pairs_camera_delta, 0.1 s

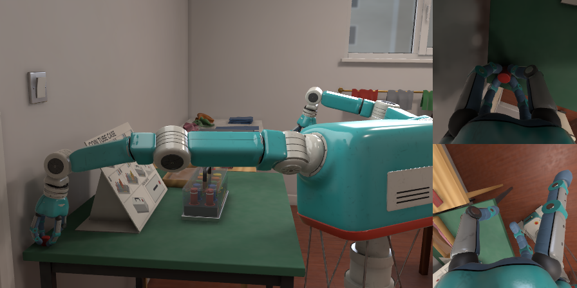R 380 -10 1844, -16 91 38, 35 41 -84, 31, tips 0 -22 123, 90 0 114, 0 22 123, -96 0 108. L -455 254 1113, -25 95 17, 61 3 79, 18, tips 0 15 124, 16 0 124, 0 -16 124, -16 0 124. Base. Camera 481, 1 -98 -19

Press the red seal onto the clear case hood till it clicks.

R: position x=+0 y=+0 z=+0 thumb thumb_x=+0 thumb_y=+0 thumb_z=+0 index index_x=+4 index_y=+0 index_z=-3 middle middle_x=+0 middle_y=+0 middle_z=+0 ring ring_x=+0 ring_y=+0 ring_z=+1 | L: position x=+0 y=+0 z=+0 grip=-16 thumb thumb_x=+0 thumb_y=-5 thumb_z=-3 index index_x=-7 index_y=+0 index_z=-4 middle middle_x=+0 middle_y=+7 middle_z=-4 ring ring_x=+7 ring_y=+0 ring_z=-4 | base forward=+0 left=+0 turn_left=+0.0
